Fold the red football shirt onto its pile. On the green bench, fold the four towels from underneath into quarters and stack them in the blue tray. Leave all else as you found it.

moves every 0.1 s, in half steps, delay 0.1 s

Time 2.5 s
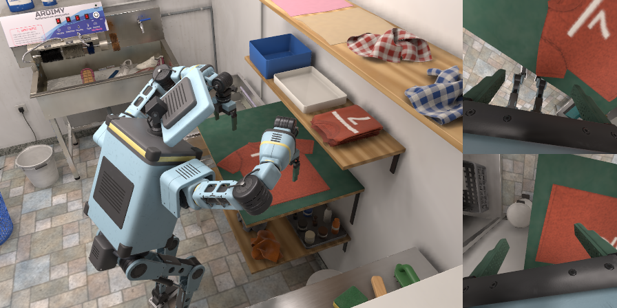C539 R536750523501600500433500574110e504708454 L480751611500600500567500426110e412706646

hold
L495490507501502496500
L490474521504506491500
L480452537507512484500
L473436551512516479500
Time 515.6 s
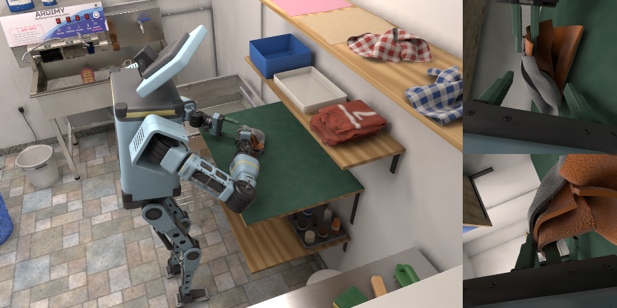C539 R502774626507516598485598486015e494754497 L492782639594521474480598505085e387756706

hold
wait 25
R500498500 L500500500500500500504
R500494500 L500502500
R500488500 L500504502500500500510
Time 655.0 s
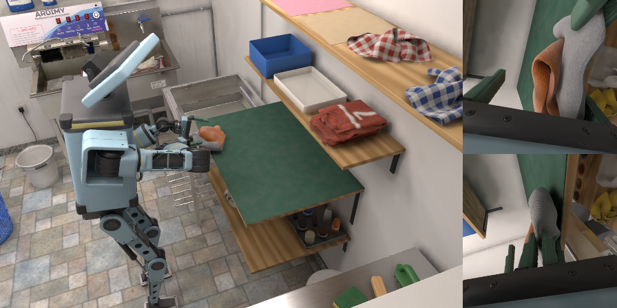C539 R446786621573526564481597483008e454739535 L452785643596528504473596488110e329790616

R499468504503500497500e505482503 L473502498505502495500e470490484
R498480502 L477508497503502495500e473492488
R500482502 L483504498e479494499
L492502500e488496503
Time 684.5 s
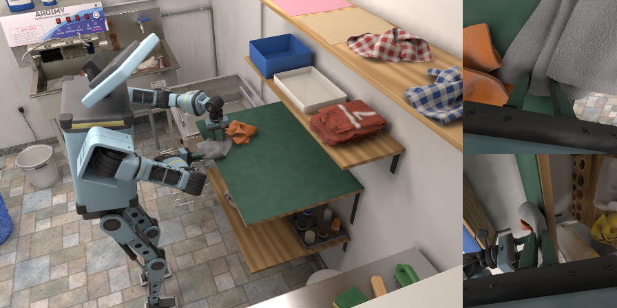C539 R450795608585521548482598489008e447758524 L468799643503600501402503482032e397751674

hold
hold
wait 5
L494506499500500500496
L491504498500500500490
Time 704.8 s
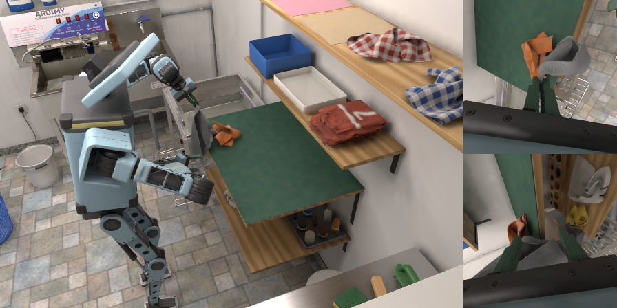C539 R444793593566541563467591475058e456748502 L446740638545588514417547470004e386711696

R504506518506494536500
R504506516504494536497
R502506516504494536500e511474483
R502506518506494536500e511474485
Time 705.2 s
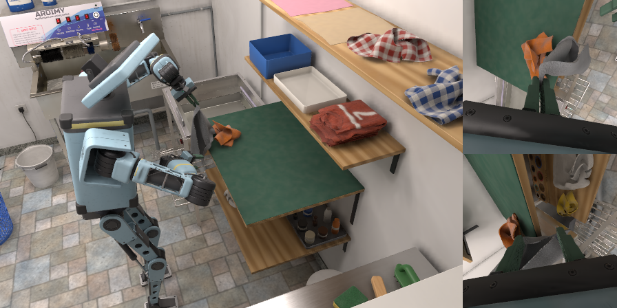C539 R445794596551553567446581477055e458744497 L446740638545588514417547470004e386711696

R502506518506494536500
R502504518504494536496
R502504516504494536500
R500504516506494536500
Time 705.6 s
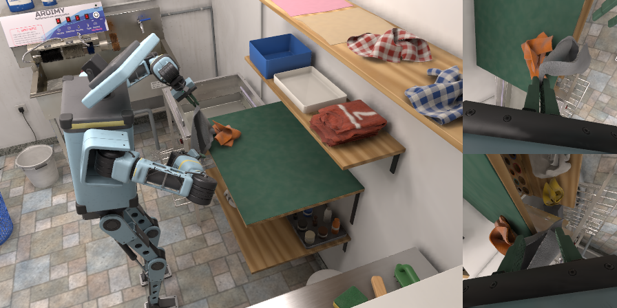C539 R445795600533562571428565477051e460739495 L446740638545588514417547470004e386711696

R500504516506494536500
R500502518504494536497
R502502518504494536500
R500502516506494536500e513464513
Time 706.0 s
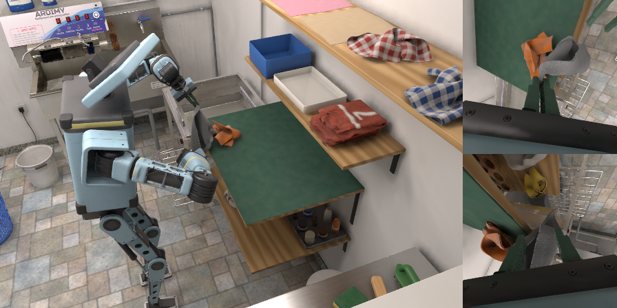C539 R445796604512565575414544476048e461735493 L446740638545588514417547470004e386711696

R500502516506494536500e515458521
R500500516504494536497e513452530 Le498492500
R500498516504494536500
R502498516506494534500
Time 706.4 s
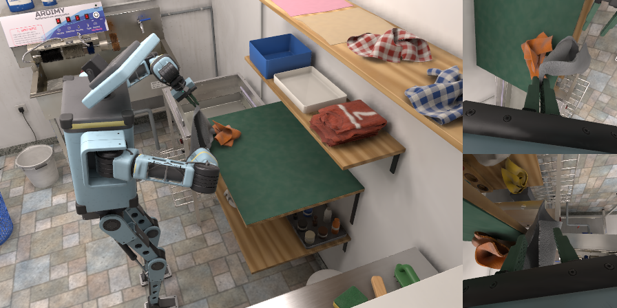C539 R445796607492563578406521473045e464727498 L446741638545588514417547470004e386711697

R501500514504496528500
R502498510502496520500
R501498504501498512500
R500500500501500504500
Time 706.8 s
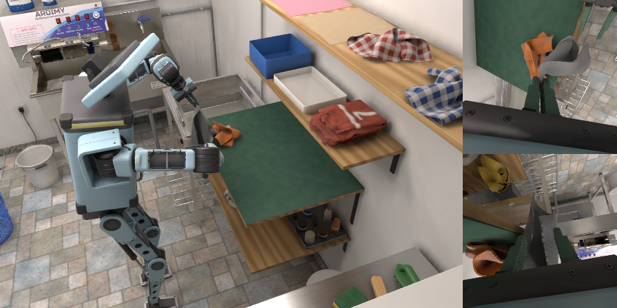C539 R446796610476557579405502470045e466715508 L446741638545588514417547470004e386711697

hold
hold
hold
hold
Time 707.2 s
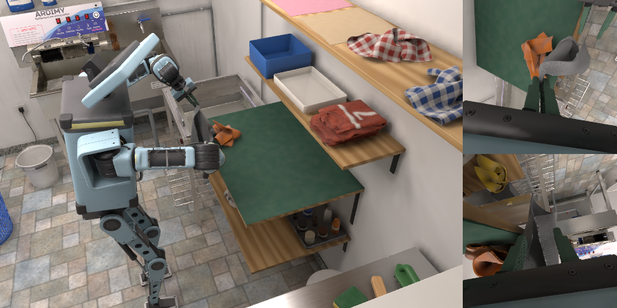C539 R446796610475556579404500470045e466714509 L446740638545588514417547470004e386711697

R498500502
hold
hold
hold
R497504507
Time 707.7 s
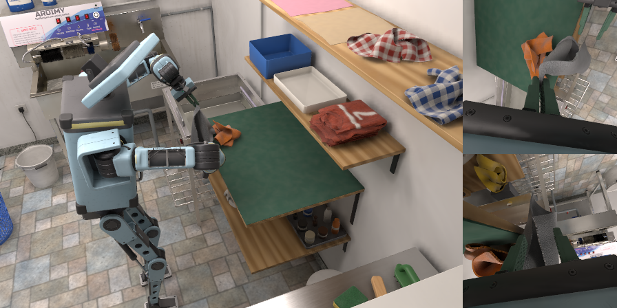C539 R446796611475556579405500470045e465714509 L446740638545588514417547470004e386711697

R495510515
R491516525
R491520531
R489524533
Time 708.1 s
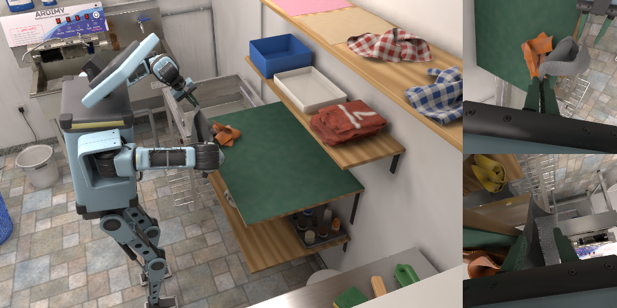C539 R444798615475556579405500470045e465717512 L446740638545588514417547470004e386711697

R491522535
R492518528
R494510520
R496506509
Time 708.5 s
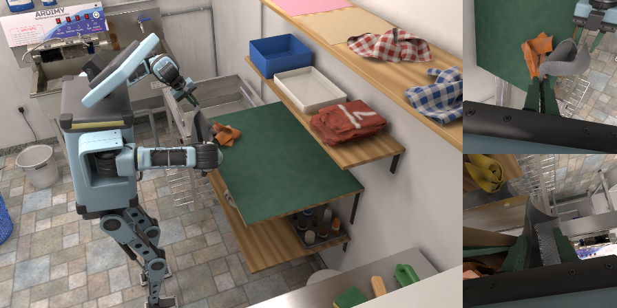C539 R443803621475556579405500470045e463722519 L446740638545588514417547470004e386711697

R500502502500500500497
hold
R500500500500500500484
hold
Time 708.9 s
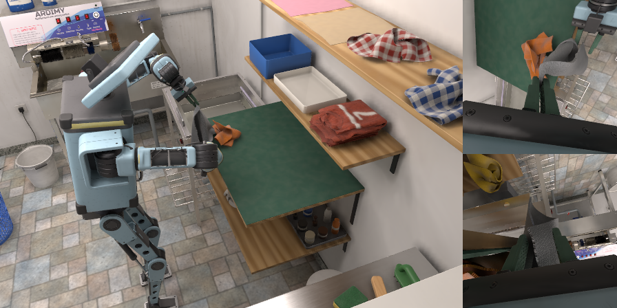C539 R442803622475556579405500470035e463722520 L446740638545588514417547470004e386711697

hold
hold
R500500500500500500490
R500500500500500500490
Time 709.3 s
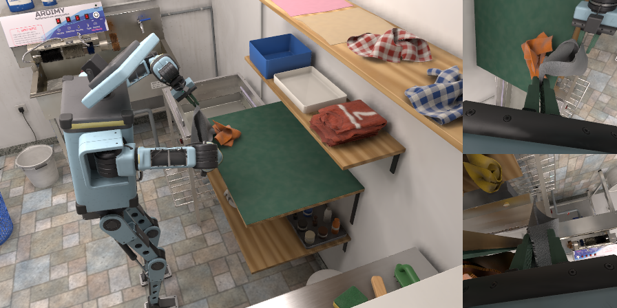C539 R442803622475556579405500470019e463723520 L446740638545588514417547470004e386711697

R500500500500500500496
hold
hold
hold
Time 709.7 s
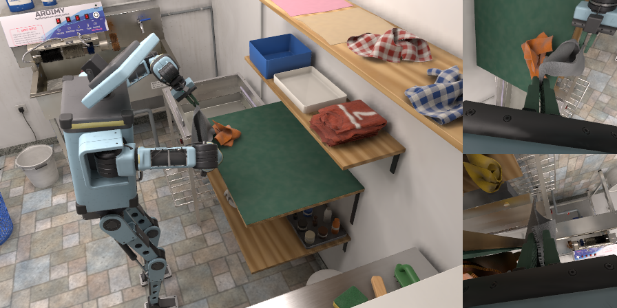C539 R442803622475556579405500470012e463723520 L446740638545588514417547470004e386711697

R500500500500500500494
R500500500500500500494
hold
hold
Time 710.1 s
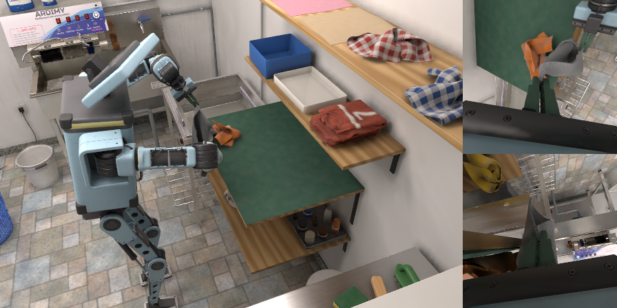C539 R442803622475556579405500470004e463723520 L446740638545588514417547470004e386711697

hold
hold
hold
hold
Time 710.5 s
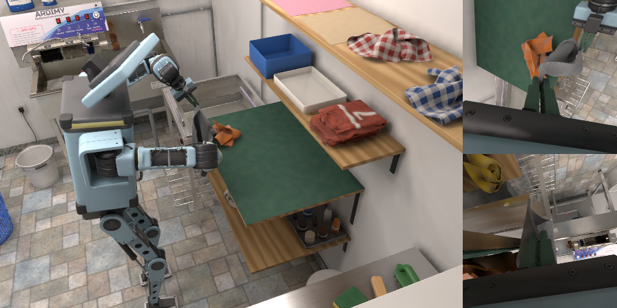C539 R442803622475556579405500470004e463723520 L446740638545588514417547470004e386711697

hold
hold
hold
hold
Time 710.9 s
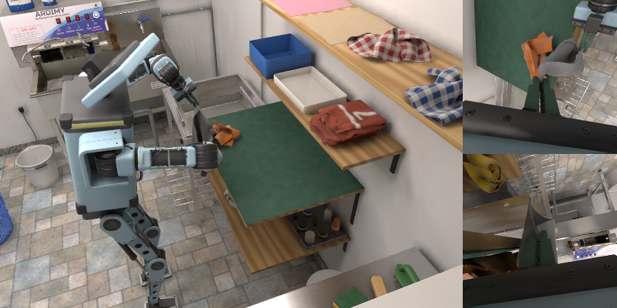C539 R442803622475556579405500470004e463723520 L446740638545588514417547470004e386711697

hold
hold
hold
hold
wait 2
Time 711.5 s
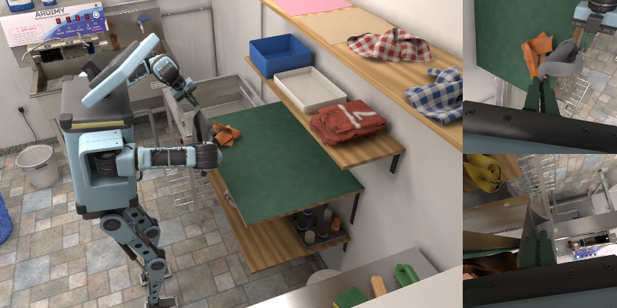C539 R442803622475556579405500470004e463723520 L446740638545588514417547470004e386711697

hold
hold
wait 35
Re501506494
hold
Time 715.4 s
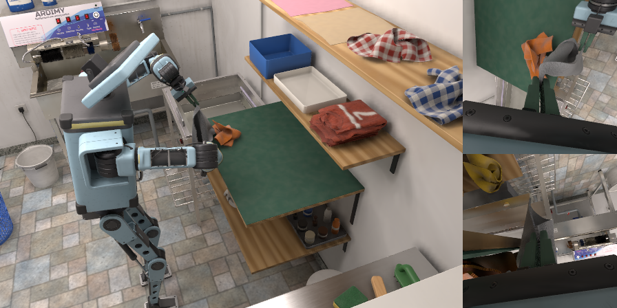C539 R442803622475556579405500470004e463723520 L446740638545588514417547470004e386711697

R502500500
Re500510492
hold
hold
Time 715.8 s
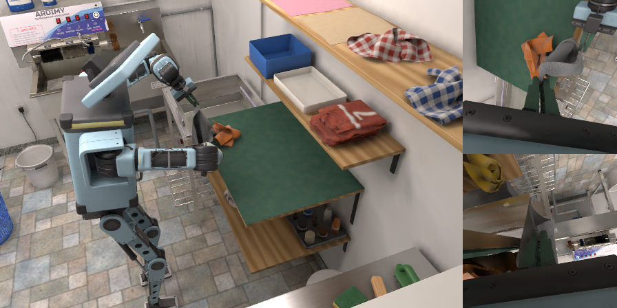C539 R442803622475556579405500470004e463724519 L446741638545588514417547470004e386711697

R500498500
Re498510492
hold
R500500500502502500500
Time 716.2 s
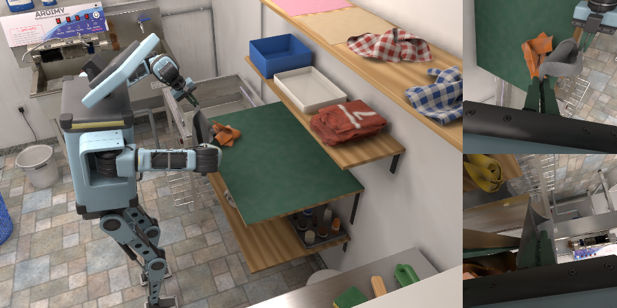C539 R442803622475556579405500470004e463725518 L446740638545588514417547470004e386711697

hold
hold
Re500504498
hold
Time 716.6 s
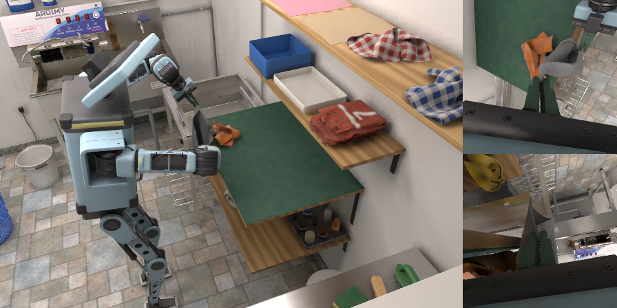C539 R442803622476556579404500471004e463727516 L446740638545588514417547470004e386711697

R500500502e499508496
R500498502e499508494
hold
hold
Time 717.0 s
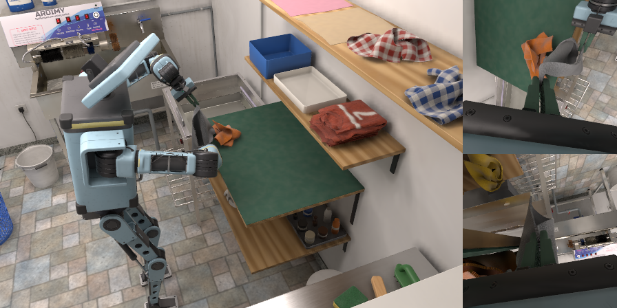C539 R442803622476556579404500471004e463728516 L446740638545588514417547470004e386711697

hold
Re498516490
R500498498
R503494487498500500500
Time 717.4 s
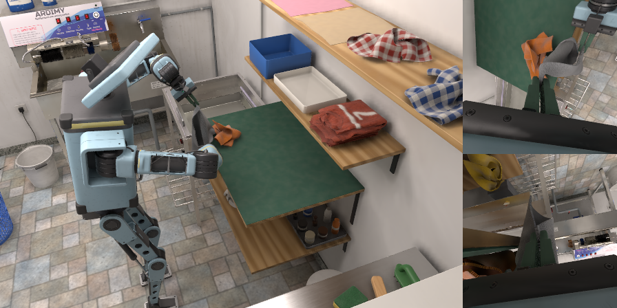C539 R442803622476556579405500470004e463729515 L446741638545588514417547470004e386711697

R507484476494500499500
R512476460489500496500
R515468449485500495500
R516464445482500494500
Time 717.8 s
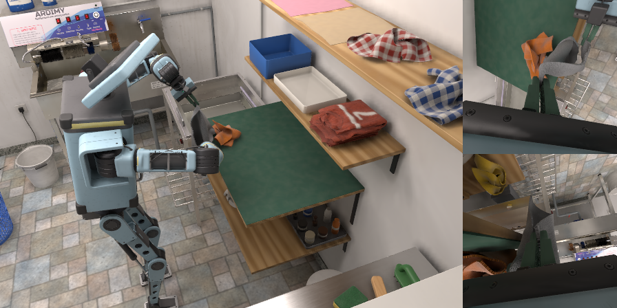C539 R444799615477561576404500471004e464722513 L446740638545588514417547470004e386711697

R518462445482500492500
R518462445479500488500
R519460447475500487500
R519458447474500485500
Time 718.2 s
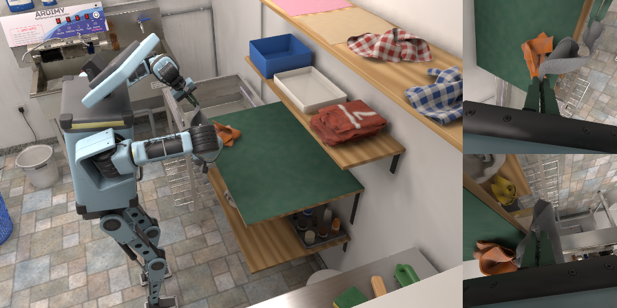C539 R448791603482573566404502471004e465698513 L446741638545588514417547470004e386711697

R521458446474500485500
R521458448475502487500
R520456450475502487500e464420502
R520452454474502485500e464430494 L504498501500502500500
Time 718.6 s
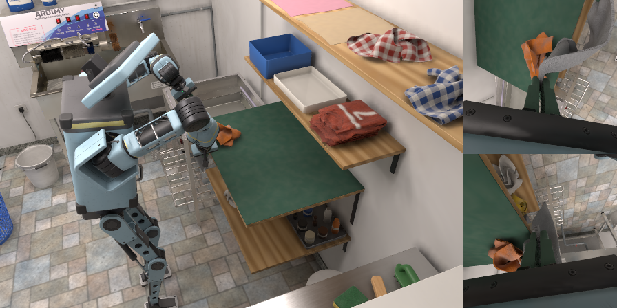C539 R452782592490586551405506471004e457674518 L446741638545588514417547470004e386711697

R525448455474502483500e461434492 L509498502501502504500
R526444461474504483500e456434498 L513498503499502506500
R525448466474504485500 L517502504500502508500
R528444469474504483500 L522500505500504508500
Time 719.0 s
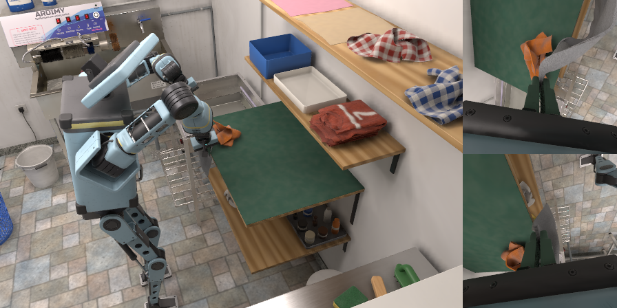C539 R458771582502594533405512471004e449660517 L448741639542590513415544471004e387710696

R528440469474504483500e460454497 L524498505498504509500
R528442471474504483500e466462493 L524500505498502509500
R533442474476504483500 L524500505498500511500
R536446480477504487500 L524502505498500511500
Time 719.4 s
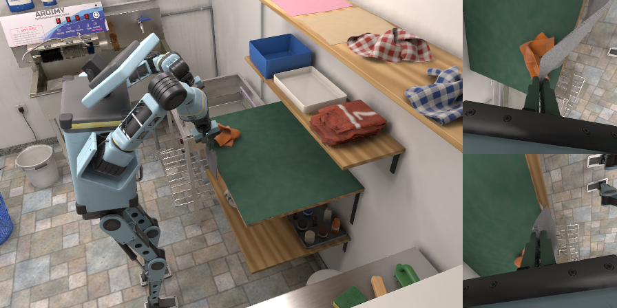C539 R464758576515598514406518471004e440650516 L453740640535593511411537472004e390710694

R540448485477506489500 L524500507496500509500
R545452492479506490500 L524500507496500511500
R549454497482504494500e511510502 L526500506496500511500
R554462502483502496500e533528493 L526502506496500511500
